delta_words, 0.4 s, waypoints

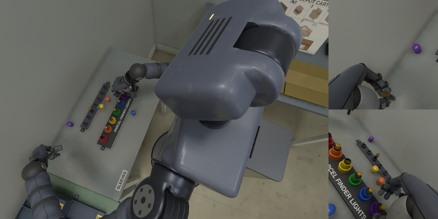R -218 823 385, 0 100 0, -100 0 -2, 36, tips 15 21 124, 24 72 125, 6 72 125, -10 41 63, -22 40 57. L -540 843 70, 0 100 0, 75 0 -66, 3, tips 15 -37 124, 24 -54 125, 5 -56 125, -10 -42 56, -22 -41 51. Base. Camera 1777, 0 94 34, 100 0 0

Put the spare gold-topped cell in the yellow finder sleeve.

R right 34 down 16 near 61 ccw 7 open 1t500500500i499500500m500501500r500500503l501500502 L right 73 up 22 away 51 cw 4 close 3t501488496i498507497m501506497r500500500l500500500
